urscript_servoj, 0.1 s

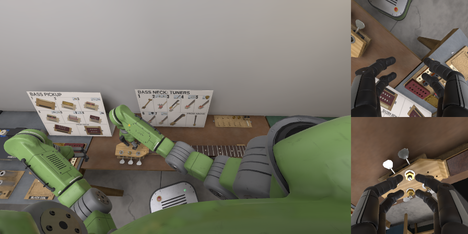R joints -41 11 38 54 140 132 -52, 428 146 85, -10 9 -99, -70 -72 0, 23, tips 18 -20 147, 18 20 147, -18 20 147, -18 -20 146. L joints 35 -28 78 60 124 144 21, 386 412 134, 0 0 -100, -39 92 0, 55, tips 19 36 147, 18 -36 147, -18 -36 147, -18 35 147. Torso joints 835. Base. Head -16 57. Camera 100 -17 789, 52 -15 -84, -28 -96 0
servoj([-0.7079, 0.1981, 0.6711, 0.9481, 2.4367, 2.3099, -0.9006]) # right
rq_move(208) # right
set_thumb([0.018, -0.020, 0.147]) # right
set_index([0.018, 0.020, 0.147]) # right
set_middle([-0.018, 0.020, 0.147]) # right
set_ring([-0.018, -0.020, 0.146]) # right
servoj([0.6131, -0.4894, 1.3653, 1.0546, 2.1558, 2.5063, 0.3710]) # left
rq_move(143) # left
set_thumb([0.019, 0.036, 0.147]) # left
set_index([0.018, -0.036, 0.147]) # left
set_middle([-0.018, -0.036, 0.147]) # left
set_ring([-0.018, 0.035, 0.147]) # left
set_torso([0.835])
set_base([0.000, 0.000, 0.0000])
set_head([-0.2794, 0.9951])

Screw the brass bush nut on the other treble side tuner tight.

servoj([-0.7166, 0.2256, 0.7418, 0.7985, 2.3956, 2.3560, -1.4421]) # right
rq_move(207) # right
set_ring([-0.018, -0.020, 0.147]) # right
set_index([0.018, -0.035, 0.146]) # left
set_base([0.000, 0.000, 0.0001])
